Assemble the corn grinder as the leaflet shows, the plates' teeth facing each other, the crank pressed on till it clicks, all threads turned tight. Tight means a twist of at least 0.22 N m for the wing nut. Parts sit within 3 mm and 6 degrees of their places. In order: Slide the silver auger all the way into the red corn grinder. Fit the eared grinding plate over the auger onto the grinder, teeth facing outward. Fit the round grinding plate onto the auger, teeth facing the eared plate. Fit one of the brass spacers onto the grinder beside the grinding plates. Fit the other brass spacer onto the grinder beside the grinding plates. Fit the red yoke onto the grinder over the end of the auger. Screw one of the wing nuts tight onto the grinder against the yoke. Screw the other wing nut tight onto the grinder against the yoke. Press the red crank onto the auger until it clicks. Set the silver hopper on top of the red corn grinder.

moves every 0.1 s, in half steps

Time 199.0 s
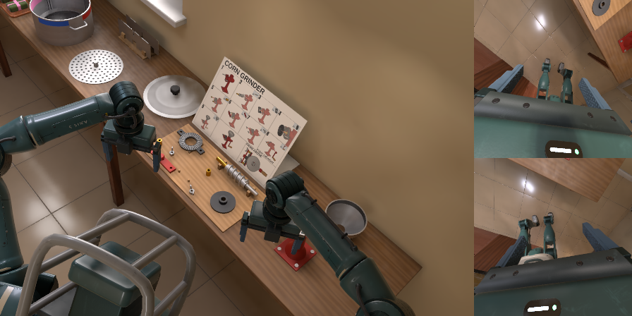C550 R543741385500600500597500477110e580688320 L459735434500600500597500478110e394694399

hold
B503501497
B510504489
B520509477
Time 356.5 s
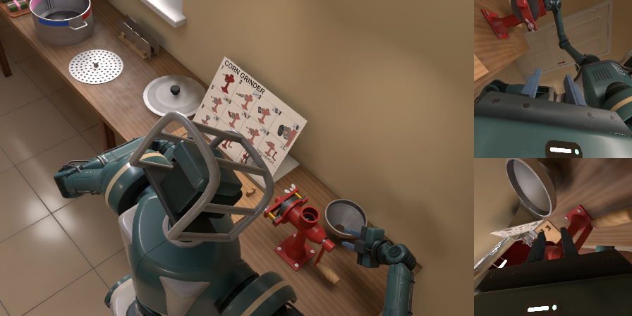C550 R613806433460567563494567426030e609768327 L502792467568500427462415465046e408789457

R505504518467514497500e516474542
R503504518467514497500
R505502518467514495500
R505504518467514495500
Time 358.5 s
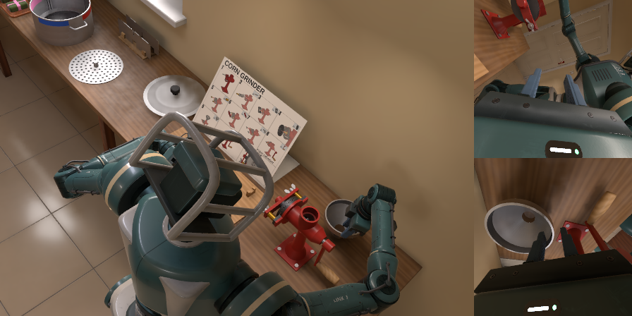C550 R617816443481598506469500405030e608759366 L502792467568500427462415465046e408789457

R498542498
R500526500
R500514500
hold
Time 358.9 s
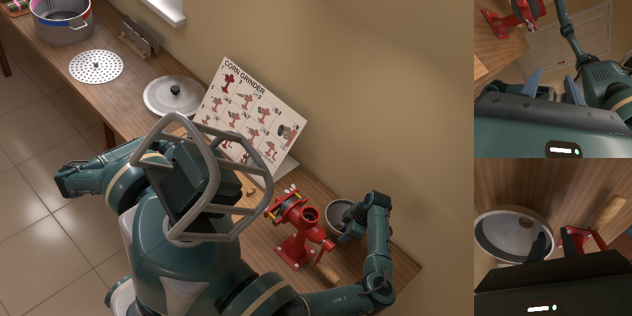C550 R616823443480598506470500405030e608762366 L502792467568500427462415465046e408789457

hold
R502500500500500500470
hold
hold
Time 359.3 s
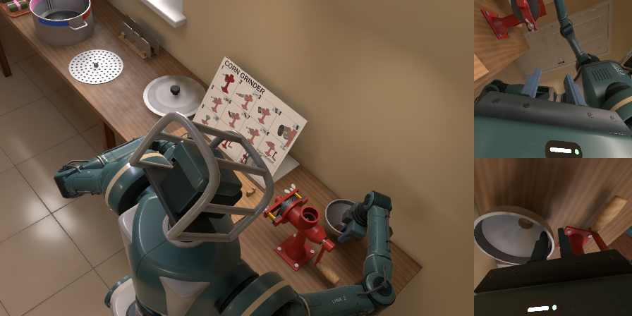C550 R617823442480598506470500405017e607762366 L502792467568500427462415465046e408789457

hold
hold
hold
hold
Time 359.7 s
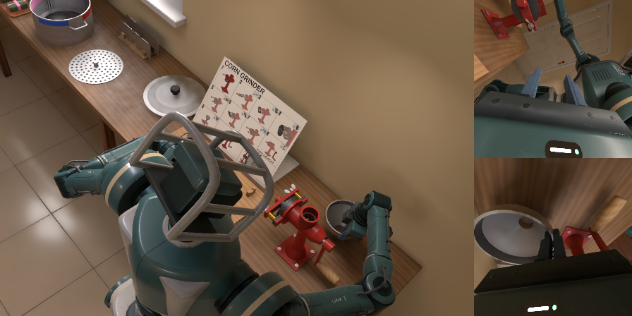C550 R617823442480598506470500405004e607762366 L502792467568500427462415465046e408789457

hold
R491458495500504500500e510478488
R482416490500506500500e518458473
R473392484502508500500
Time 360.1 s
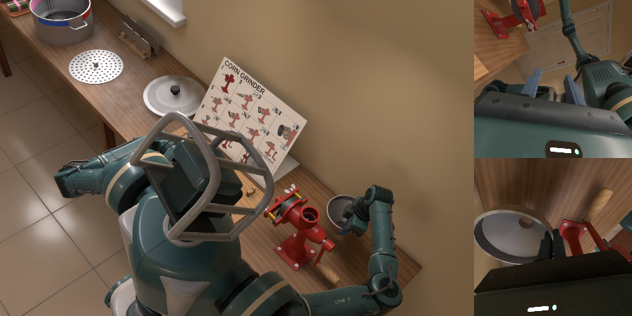C550 R614812441481598506467500406004e609757364 L502792467568500427462415465046e408789457

R465396479500510502500
R461394480500510502500
R457396480500510500500
R455396480500510500500
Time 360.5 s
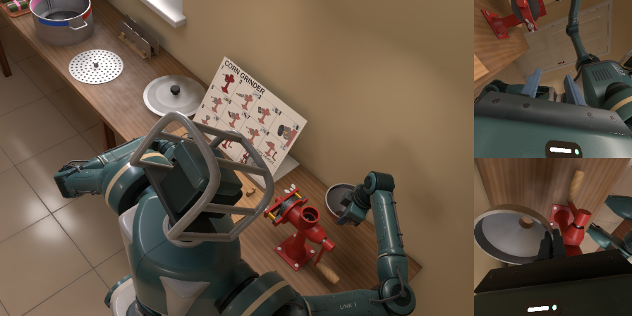C550 R605790436482598508459500409004e613749358 L502792467568500427462415465046e408789457

R453398481500510500500e506454487
R450400479500510502500e506450487
R444402478500508502500
R438408479500508500500
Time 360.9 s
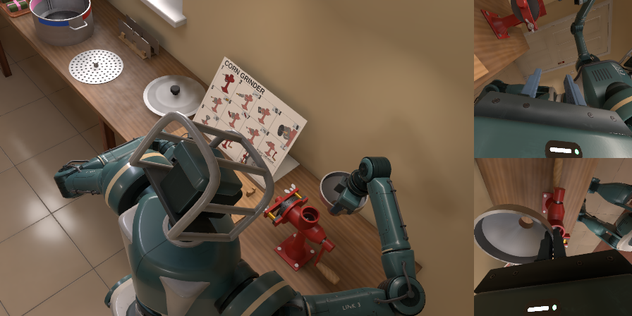C550 R594769432482598509453499412004e613739355 L502792467568500427462415465046e408789457

R432416478500508500500
R419432472502510500500e497456494
R414454468502508502500e498454484
R436486475500506502500
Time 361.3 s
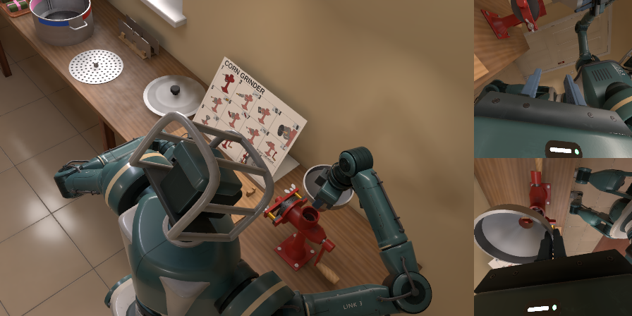C550 R577756425483598511447500415004e613730354 L502792467568499427462415465046e408789457

R466510489
R488514498
R498506498
hold
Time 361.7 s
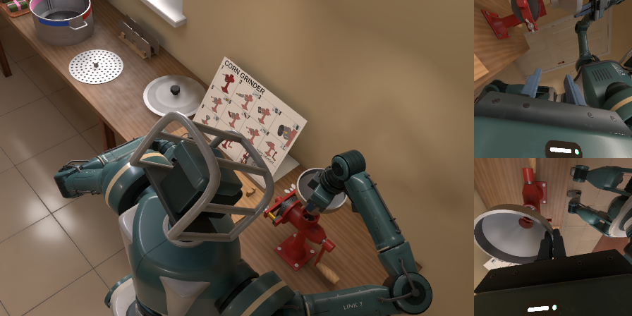C550 R575759424482598510446499416004e613730353 L502792467568500427462415465046e408789457

hold
hold
R498520500
R496540501
R496534501
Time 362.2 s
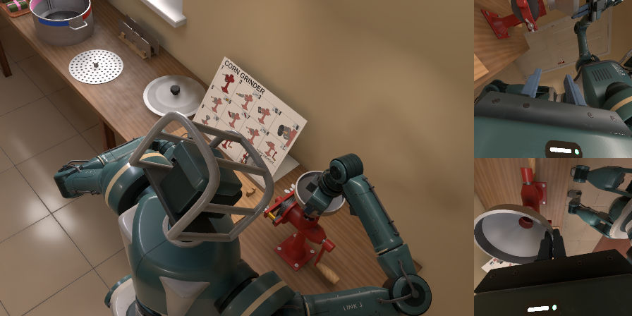C550 R574763424482598510447499415004e613732353 L502792467568500427462415465046e408789457

R500518500
R500520500
R500526500
R500518500
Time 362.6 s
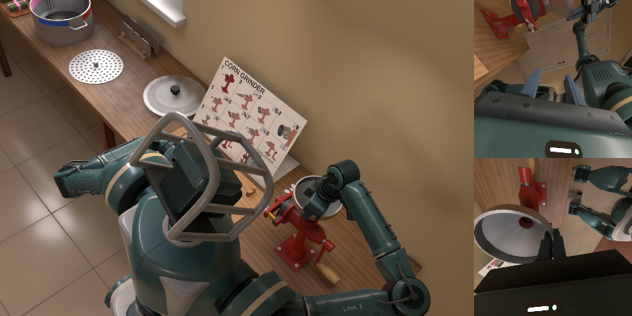C550 R574768425482598510447500415004e614735352 L502792467568500427462415465046e408789457

hold
hold
hold
R500506500
R500516500
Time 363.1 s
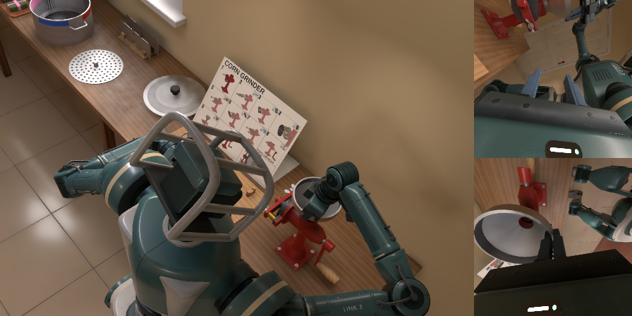C550 R574770425482598510447499415004e614736352 L502792467568500427462415465046e408789457

R500520500
R500518500
R500510500
hold
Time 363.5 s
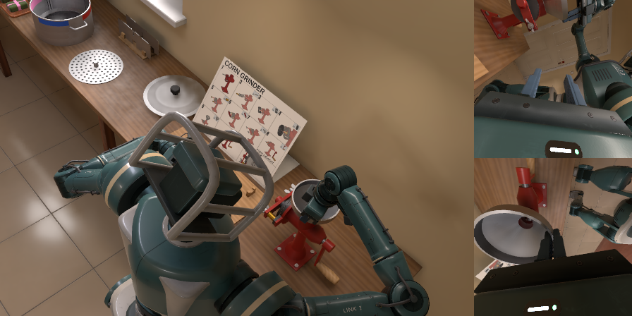C550 R574772424483598511447501416004e614737352 L502792466568500427462415465046e408789457

hold
R500504500498500500522
R500500500
hold
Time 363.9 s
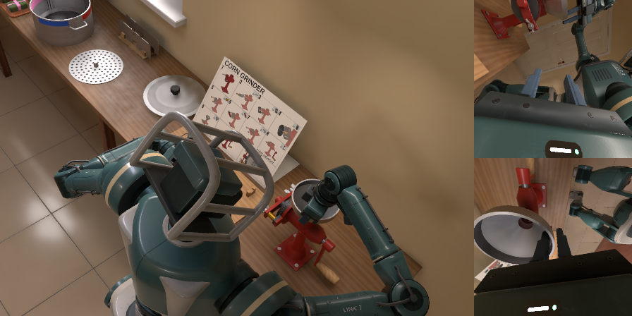C550 R574772425483598511446500416020e614737352 L502792467568500427462415465046e408789457

hold
hold
hold
R500470498
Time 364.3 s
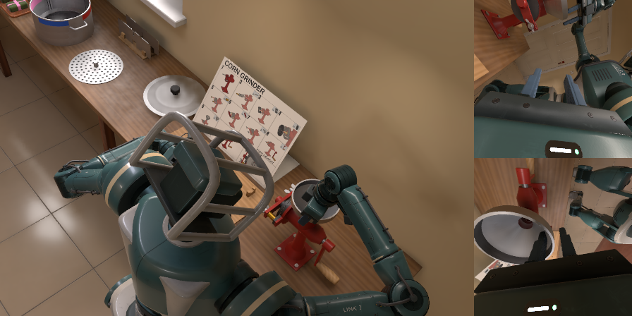C550 R574772424483598510447499415026e614737352 L502792467568500427462415465046e408789457

R497438492
R486426474
R477430453
R473434441e496448460
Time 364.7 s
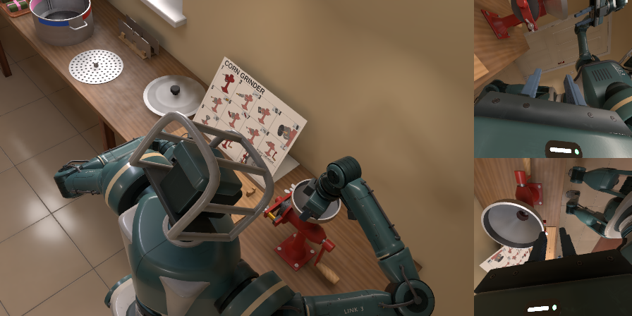C550 R571756417483598511446500416026e614731350 L502792467568500427462415465046e408789457

R473440443e494444456
R482462462e494464473
hold
R500500500
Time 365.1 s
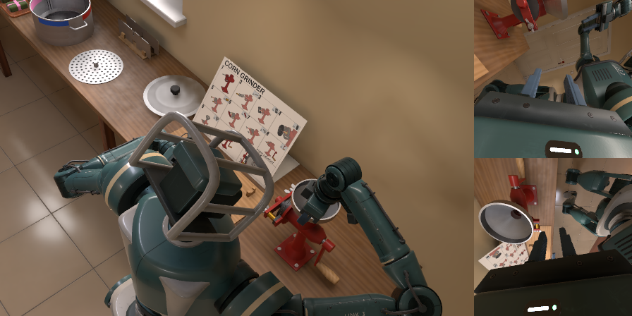C550 R568750411483598511446500416026e613723344 L502792467568500427462415465046e408789457

hold
hold
hold
hold
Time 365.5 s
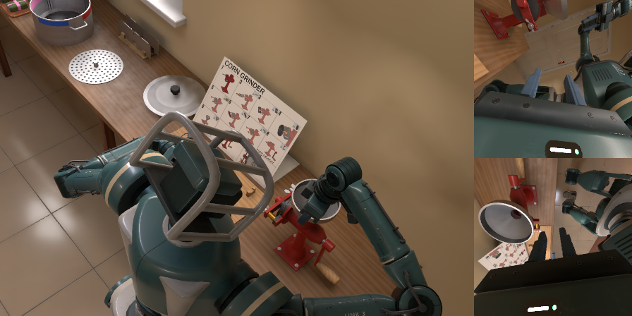C550 R568750411483598511446500416026e613723344 L502792467568500427462415465046e408789457

hold
hold
hold
hold
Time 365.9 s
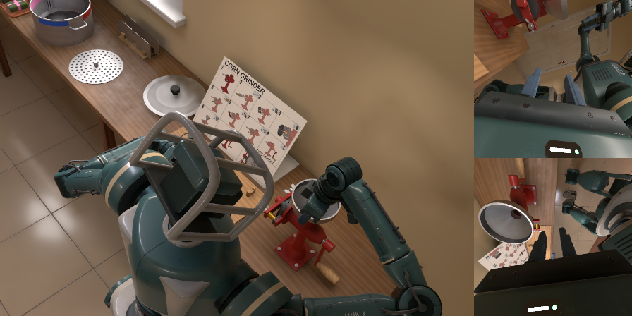C550 R568750411483598510446500416026e613723344 L502792467568500427462415465046e408789457

done
